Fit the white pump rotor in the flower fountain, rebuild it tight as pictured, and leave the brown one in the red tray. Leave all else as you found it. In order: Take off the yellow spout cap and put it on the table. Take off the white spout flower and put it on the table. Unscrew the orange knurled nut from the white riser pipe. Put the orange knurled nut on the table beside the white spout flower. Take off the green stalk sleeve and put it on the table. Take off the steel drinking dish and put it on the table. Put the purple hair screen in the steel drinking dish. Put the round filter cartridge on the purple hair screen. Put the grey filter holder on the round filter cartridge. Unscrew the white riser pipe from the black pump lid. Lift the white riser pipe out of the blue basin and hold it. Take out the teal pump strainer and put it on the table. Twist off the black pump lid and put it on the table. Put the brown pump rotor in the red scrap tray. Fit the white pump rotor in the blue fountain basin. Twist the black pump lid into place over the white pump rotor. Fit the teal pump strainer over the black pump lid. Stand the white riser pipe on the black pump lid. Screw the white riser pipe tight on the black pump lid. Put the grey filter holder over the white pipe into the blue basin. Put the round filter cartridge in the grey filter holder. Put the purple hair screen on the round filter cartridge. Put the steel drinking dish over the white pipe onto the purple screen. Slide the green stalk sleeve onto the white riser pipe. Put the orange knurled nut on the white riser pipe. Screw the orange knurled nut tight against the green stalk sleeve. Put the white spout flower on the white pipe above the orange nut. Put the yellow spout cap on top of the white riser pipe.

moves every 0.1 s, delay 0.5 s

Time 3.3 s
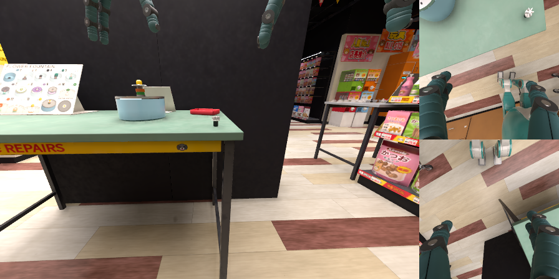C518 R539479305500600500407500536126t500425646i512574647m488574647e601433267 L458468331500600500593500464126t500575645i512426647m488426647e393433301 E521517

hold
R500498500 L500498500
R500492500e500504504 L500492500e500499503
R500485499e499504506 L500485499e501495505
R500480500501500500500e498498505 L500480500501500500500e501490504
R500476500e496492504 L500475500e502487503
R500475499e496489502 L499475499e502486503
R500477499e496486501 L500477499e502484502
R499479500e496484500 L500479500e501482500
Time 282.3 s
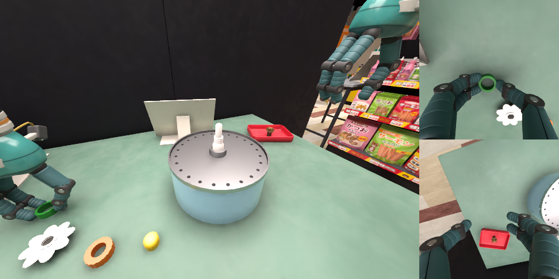C530 R564514317500600500402500481062t500460646i512539647m488539647e623459271 L423558288500600500598500520022t500519645i512479646m488480646e373469241 E489530

L540472508e520492526
L543473508e524493528
L544474509
L544476509
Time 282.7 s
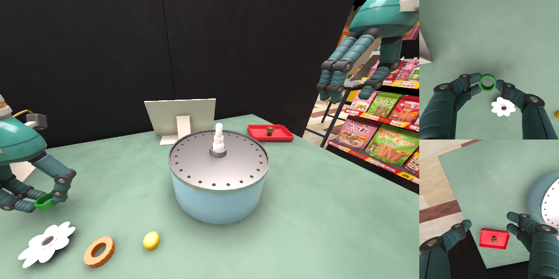C530 R564514317500600500402500481062t500460646i512539647m488539647e623458271 L427551289500600500598500520022t500519645i512479647m488480646e374467243 E489530

L545476510
L545478509
L545479509
L545480510
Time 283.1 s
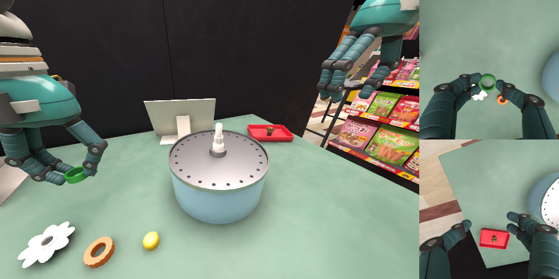C530 R564513317500600500402500481062t500460646i512539647m488539647e623458271 L444538293499600500598500519022t500519645i512479647m488480646e382462254 E489530

L547480510e541489520
L547482510e543489518
L546484509e543492515
L544488509e541495512
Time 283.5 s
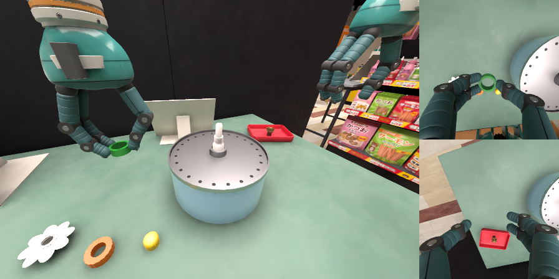C530 R564514317500600500402500481062t500460646i512539647m488539647e623458271 L464527297499600500598501519022t500519645i512479647m488480646e396459267 E489530

L539492508
L527502506t500491497i500509497m500508497
L515508503
L506506501
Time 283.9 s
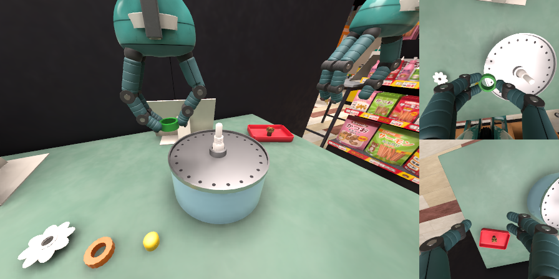C530 R564514317500600500402500481062t500460646i512539647m488539647e623458271 L484519301499600500598501520022t500519645i512479646m488480646e414455276 E489530

hold
hold
L499509501500500499500
L498517501
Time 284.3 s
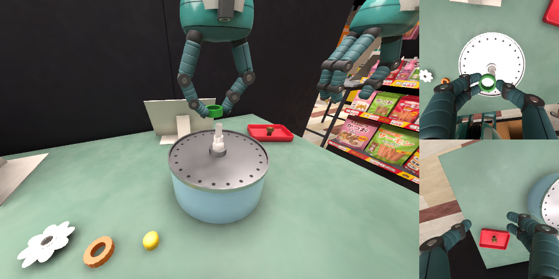C530 R564513317500600500402500481062t500460646i512539647m488539647e623458271 L501516305499600500598501519022t500519645i512479646m488480646e430454280 E489530

L499522501
L500522501
L500521500
L500517500
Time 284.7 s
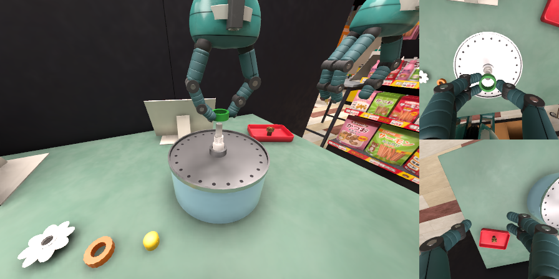C530 R564513317500600500402500481062t500460646i512539647m488539647e623458271 L503517305499600500598501519022t500519645i512480646m488480646e432455280 E489530

L500513499
L500510500
L500505500
hold
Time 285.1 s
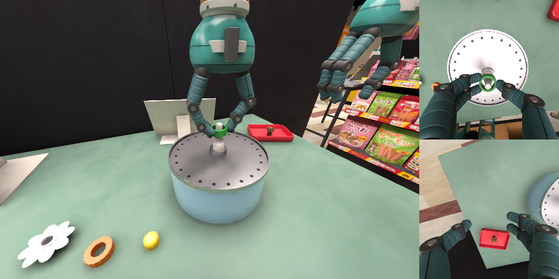C530 R565513317500600500402500481062t500460646i512539647m488539647e623458271 L502526305500600500598500519022t500519645i512480646m488480646e432460281 E489530

hold
Lt500493498i500506499m500505499
Lt500498499i500502499m500502499
Lt500501500i500499500m500499500
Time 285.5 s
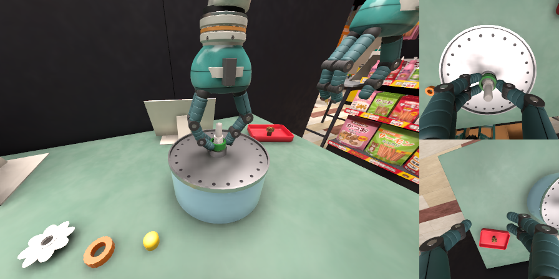C530 R564513317500600500402500481062t500460646i512539647m488539647e623458271 L502532305500600500598500519022t500519645i512480646m488480646e432464281 E489530

Lt500502500i500498500m500498500
Lt500503500i500497500m500497500
Lt500504500i500496500m500496500
hold
Lt500503500
Lt500502500m500498500
Lt500502500i500499500
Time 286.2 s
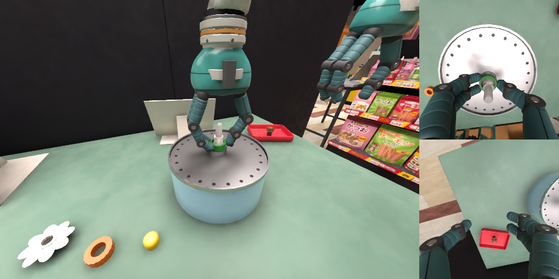C530 R564513317500600500402500481062t500460646i512539647m488539647e623458271 L502532305500600500598500519026t500521645i512479646m488479646e432464281 E489530

L500498500
L500490500
L500479500
L500471501
L498467499t500505500i500495500m500495500
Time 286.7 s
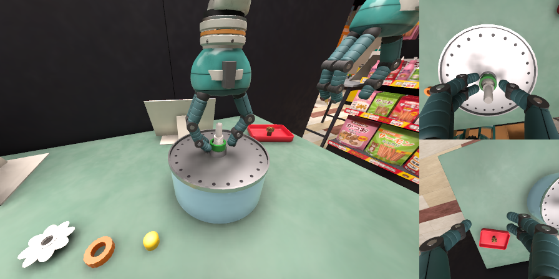C530 R564513317500600500402500481062t500460646i512539647m488539647e623458271 L502532305500600500598500519034t500526645i512475646m488475646e432464281 E489530

L491470493500494500500t500506500i500494500m500494500
L481477486499488500500
L469493478499485500500
L462510472500484500500
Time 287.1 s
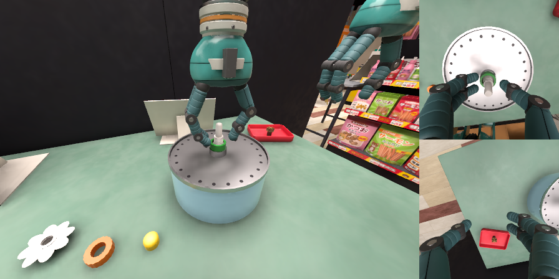C530 R564513317500600500402500481062t500460646i512539647m488539647e623458271 L502528305500600500598500519036t500527645i512474646m488474646e431461281 E489530

L460522470500484500500
L461526471499485500500
L462528472499486500500
L464529473499486500500e465510481
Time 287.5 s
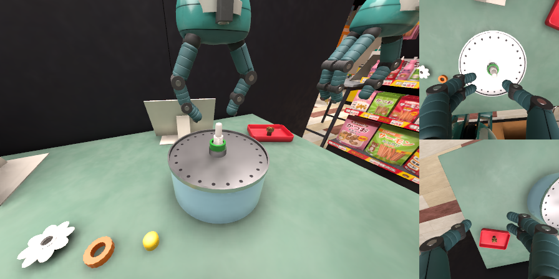C530 R564513317500600500402500481062t500460646i512539647m488539647e623458271 L498515302500600500596500528046t500532646i512469646m488469646e426454279 E489530

L465532474499486500500
L467534475499487500500
L470535477499487500500
L476533482500488501500
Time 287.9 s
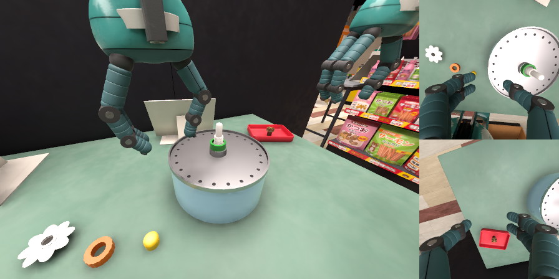C530 R564513317500600500402500481062t500460646i512539647m488539647e623458271 L481523289500600501586499550048t500533645i512468646m488468646e408457273 E489530

L485528489500491501500
L493521495500495500500
L498511499500498500500
L500503500
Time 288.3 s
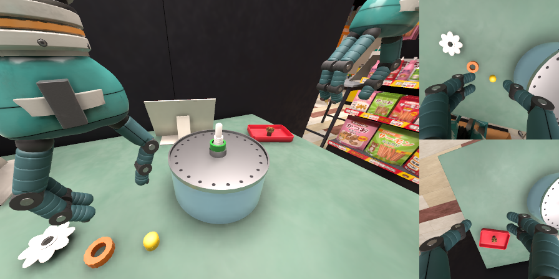C530 R564514317500600500402500481062t500460646i512539647m488539647e623458271 L465537278501600500574500568048t500533645i512468646m488468646e392463264 E489530

hold
hold
L500509500t500498500i500501500
L500517500t500493499i500505500m500505500
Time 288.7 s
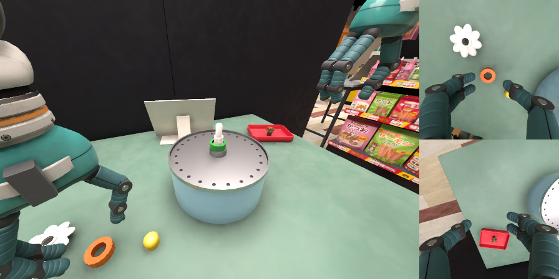C530 R565514317500600500402500481062t500460646i512539647m488539647e623458271 L458550272500600500564500577048t500533645i512468646m488468646e387471259 E489530

L500517499t500498499i500501500m500501500
L500512500t500492498i500506499m500506499e503505502
L500507500t500501500i500501500m500501500
Lt500501501
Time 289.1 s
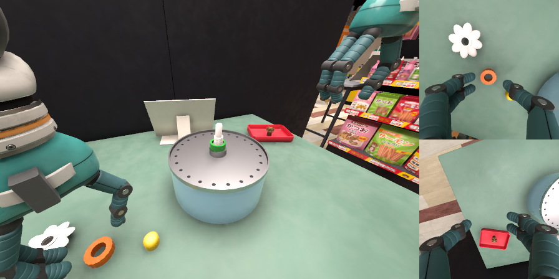C530 R564514317500600500402500481062t500460646i512539647m488539647e623458271 L458551272500600500563500577048t500533645i512468646m488468646e387471259 E489530

Lm500499501
Lt500497501i500503501m500503501
Li500504500m500504500
Lt500495500i500504500m500505500
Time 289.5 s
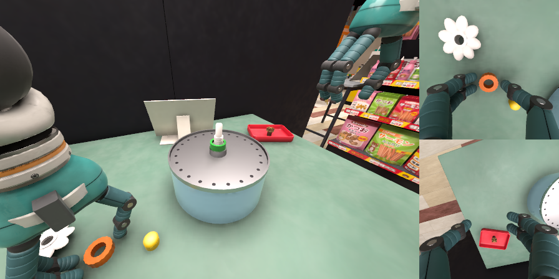C530 R564514317500600500402500481062t500460646i512539647m488539647e623458271 L458557272500600500563500577038t500527644i512472646m488472646e387475259 E489530

Lt500495500i500505500m500505500
Lt500495500i500505500m500505500
Lt500495500m500505500
Lt500499500i500500501m500501500
Lt500493498i500504499m500505499
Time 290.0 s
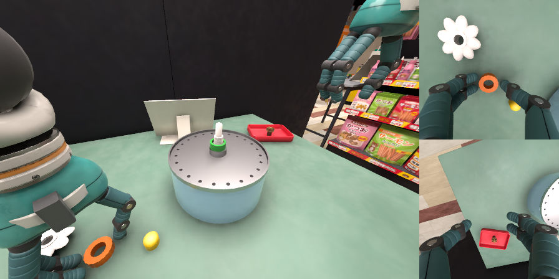C530 R564513317500600500402500481062t500460646i512539647m488539647e623458271 L458557272500600500563500577036t500527646i512474647m488473647e387475259 E489530

Lt500487495i500509497m500510497
Lt500482492i500513495m500514495
Lt500483493
Li500514496m500514496
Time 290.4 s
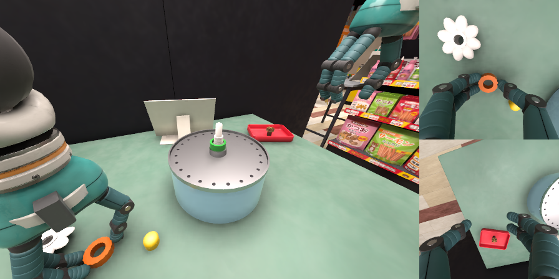C530 R564513317500600500402500481062t500460646i512539647m488539647e623458271 L458557272500600500563500577028t500523646i512478647m488477647e387475259 E489530

hold
hold
L501490501500495500500
L503478502500489500500
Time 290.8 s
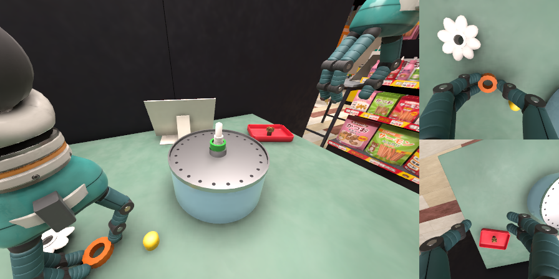C530 R564513317500600500402500481062t500460646i512539647m488539647e623458271 L458557272500600500563500577025t500520645i512478646m488478647e388475259 E489530

L509468507500479500500
L517462513500470500500
L524460518499464500500e520482517
L528462522499461500500e526482520
